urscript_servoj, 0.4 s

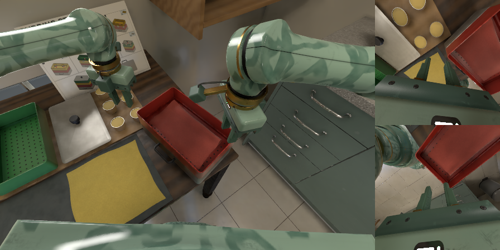R joints 87 31 -79 126 129 -124 31, 354 -92 998, -1 -1 -100, 96 27 -1, 31. L joints 89 44 -88 101 121 -109 79, 480 216 952, -5 1 -100, -21 -98 0, 34. Torso joints 329. Base. Head 2 57. Camera 140 2 1352, 55 2 -84, 4 -100 0
servoj([1.5107, 0.5355, -1.3819, 2.1929, 2.2581, -2.1693, 0.5466]) # right
rq_move(184) # right
servoj([1.5581, 0.7717, -1.5344, 1.7547, 2.1116, -1.9005, 1.3787]) # left
rq_move(175) # left
set_torso([0.329])
set_base([0.000, 0.000, 0.0000])
set_head([0.0360, 0.9929])

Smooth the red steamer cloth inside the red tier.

servoj([1.4146, 0.3904, -1.3830, 2.1557, 2.1856, -2.2277, 0.3980]) # right
rq_move(193) # right
servoj([1.5423, 0.6907, -1.5138, 1.7989, 2.0826, -1.9167, 1.2411]) # left
rq_move(189) # left
set_torso([0.328])
set_base([0.000, 0.000, -0.0005])
